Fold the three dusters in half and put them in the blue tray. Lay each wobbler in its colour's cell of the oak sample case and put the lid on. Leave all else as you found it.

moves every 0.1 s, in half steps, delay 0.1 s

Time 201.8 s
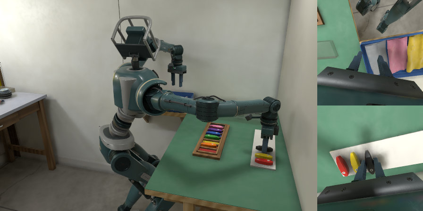C521 R617656509500600500536500593022e546596485 L527619642501600500425501566045e489566707

R491454516
R479464542
R467478566
R459490579
R457496584500500500500
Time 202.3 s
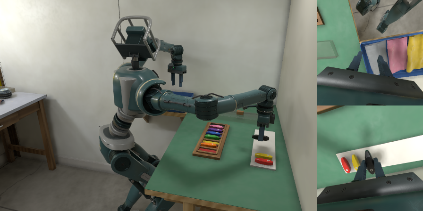C521 R613645517500600500536500593022e545594484 L527619642500600500425501566045e489566707

R455498585
R455500585500500500500
R455500585e514484516
R456500583e518480521
R457498584
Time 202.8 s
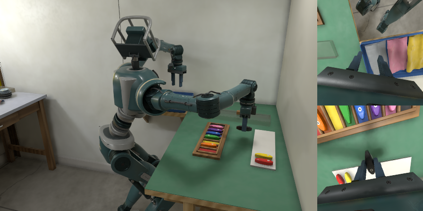C521 R601645540500600499536501593022e547593487 L527619642500600500425501566045e489566707

R457500584
R457500584
R455498585502500499500
R455498585e529476545
R458500582
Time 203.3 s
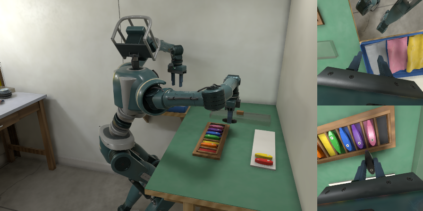C521 R587645565500600500536500593022e556587498 L527619642500600500425501566045e489565707

R462508574
R467520559500498500500
R481530535
R492534514
R499532503
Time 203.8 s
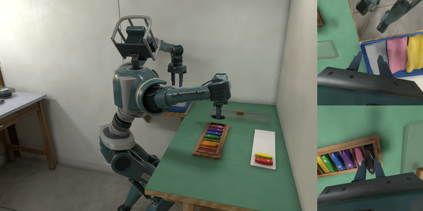C521 R579650580500600499535501593022e562586507 L527619642501600500425501566045e489565707

R500522500
R500512500
hold
hold
hold
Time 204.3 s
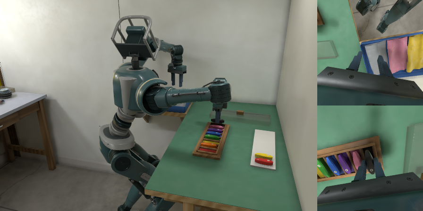C521 R579654580500600499535500594022e562587507 L527619642501600500425501566045e489565707

R502502499
R502506499503500501500
R502508499
R500508500
R500508500
R500510500
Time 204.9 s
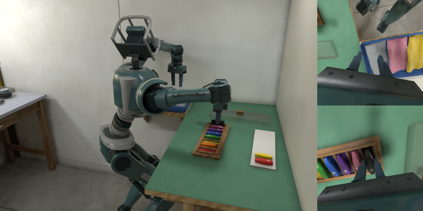C521 R579656580500600500535500594022e562588507 L527619642501600500425501566045e489565707

R500510500500502500500
R500510500
R500506500
hold
hold
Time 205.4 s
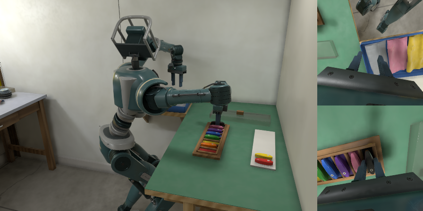C521 R579658580500600500536500593022e562589507 L527619642501600500425501566045e489565707

R500500500500500500507
R500498500
hold
hold
hold
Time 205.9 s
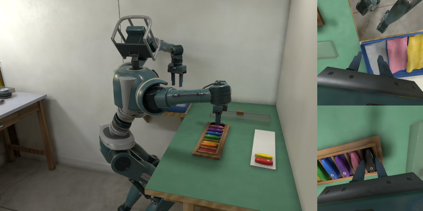C521 R579657580500600500536500593029e562589507 L527619642501600500425501566045e489565707

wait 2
R500490500
R500478500e496484500
R502466499
R502458493
R511460472
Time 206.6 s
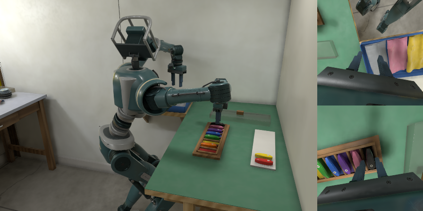C521 R580653580500600500536500593029e562587507 L527619642500600500425501566045e489566707

R523470447
R532484426
R536494414
R537500409498502501500
R538500407e460514451
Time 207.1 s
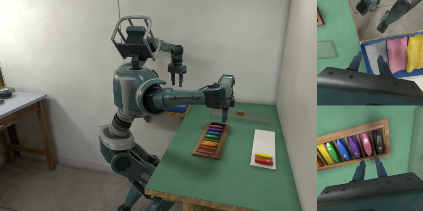C521 R587646562500600501536499593029e552590493 L527619642501600500425501566045e489566707

R538500407497502499500
R538500409499502498500
R538500407
R538500407498502501500
R538500409
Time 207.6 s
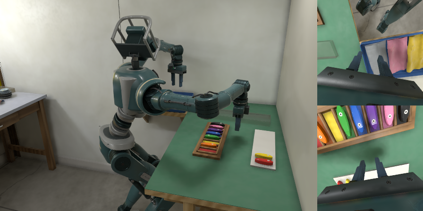C521 R597646537500600501538499593029e543595483 L527619642501600500425501566045e489565707

R537500409
R537500409500502500500
R538500409
R538500409
R537502411497502499500
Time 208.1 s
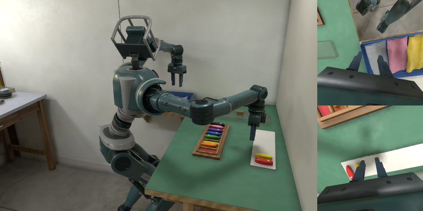C521 R607646515500600501539499592029e540597480 L527619642501600500425501566045e489565707

R529512429e503494503
R520522452
R512524474
R504522492
R500512500500500500500
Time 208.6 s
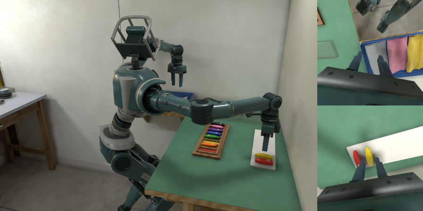C521 R614650499500600500540500592029e540597480 L527619642501600500425501566045e489565707

hold
hold
hold
R500502500
R500506500500502500500
R500510500
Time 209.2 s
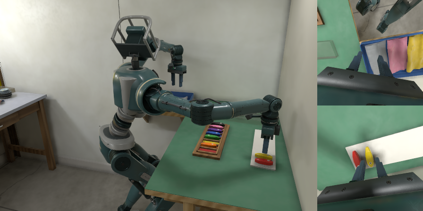C521 R614652499500600500540500592029e540598480 L527619642501600500425501566045e489565707

R499512498
R499510498500502500500
R499510498
R500510500
R500510500
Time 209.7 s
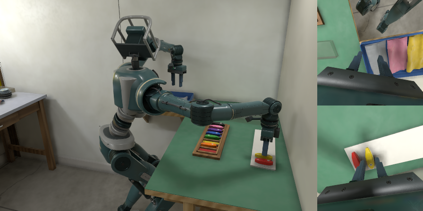C521 R613655498500600500541500591029e540598480 L527619642501600500425501566045e489565707

R500510500
R500510500
R500510500
R500510500
R500510500
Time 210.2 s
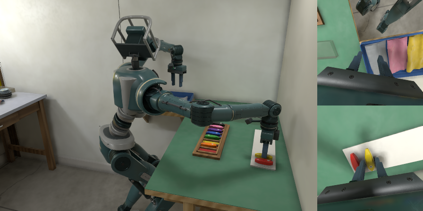C521 R613657498500600500541500591029e540599480 L527619642501600500425501566045e489565707

R500510500
R500512500
R498512501
R500508500
hold
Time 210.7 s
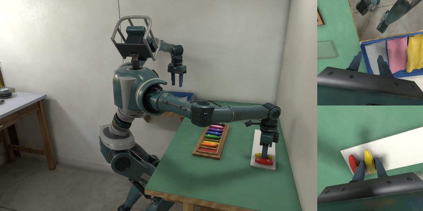C521 R613660498500600500541500591029e540599480 L527619642501600500425501566045e489565707

R500500500
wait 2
R500500500500500500497
hold
R500500500500500500497
R500500500500500500497
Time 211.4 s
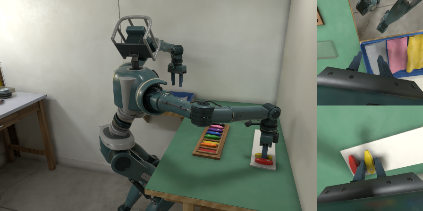C521 R613660498500600500541500591024e540599480 L527619642501600500425501566045e489565707

R500500500500500500497
R500500500500500500497
hold
R500500500500500500497
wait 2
R500490500
R500478500
R500466500
